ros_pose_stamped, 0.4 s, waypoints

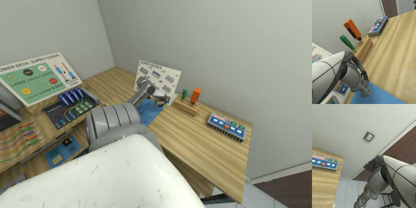R 560 -47 405, 0 0 -100, 100 0 0, 104, tips 9 -10 133, 25 112 135, 7 113 135, -11 113 131. L 377 557 91, 0 -2 -100, -98 19 0, 17, tips 16 -28 122, 18 -74 123, 7 -49 68, -11 -47 61. Base. Head 63 45. Camera 91 75 661, 32 63 -70, 89 -46 0
right_pose: {position: {x: 0.5604, y: -0.0467, z: 0.4054}, orientation: {x: -0.707, y: -0.707, z: 0.002, w: 0.000}}
right_gripper: {position: 0.1037}
right_thumb: {thumb_x: 0.0088, thumb_y: -0.0099, thumb_z: 0.1331}
right_index: {index_x: 0.0249, index_y: 0.1122, index_z: 0.1349}
right_middle: {middle_x: 0.0065, middle_y: 0.1127, middle_z: 0.1353}
right_ring: {ring_x: -0.0114, ring_y: 0.1131, ring_z: 0.1314}
left_pose: {position: {x: 0.3766, y: 0.5571, z: 0.0908}, orientation: {x: 0.638, y: -0.770, z: 0.006, w: 0.008}}
left_gripper: {position: 0.0166}
left_thumb: {thumb_x: 0.0160, thumb_y: -0.0284, thumb_z: 0.1221}
left_index: {index_x: 0.0184, index_y: -0.0736, index_z: 0.1234}
left_middle: {middle_x: 0.0069, middle_y: -0.0488, middle_z: 0.0683}
left_ring: {ring_x: -0.0111, ring_y: -0.0465, ring_z: 0.0610}
base: {forward: 0.0000, left: 0.0000, turn_left: 0.000}
head: {pan: 1.097, tilt: 0.779}

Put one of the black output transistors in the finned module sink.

right_pose: {position: {x: 0.5601, y: -0.0466, z: 0.4054}, orientation: {x: -0.707, y: -0.707, z: 0.001, w: 0.000}}
left_pose: {position: {x: 0.4060, y: 0.4705, z: 0.0920}, orientation: {x: 0.789, y: -0.614, z: 0.023, w: 0.014}}
left_gripper: {position: 0.0016}
left_thumb: {thumb_x: 0.0170, thumb_y: -0.0383, thumb_z: 0.1192}
left_index: {index_x: 0.0197, index_y: -0.0636, index_z: 0.1195}
left_middle: {middle_x: 0.0069, middle_y: -0.0488, middle_z: 0.0682}
left_ring: {ring_x: -0.0111, ring_y: -0.0466, ring_z: 0.0609}
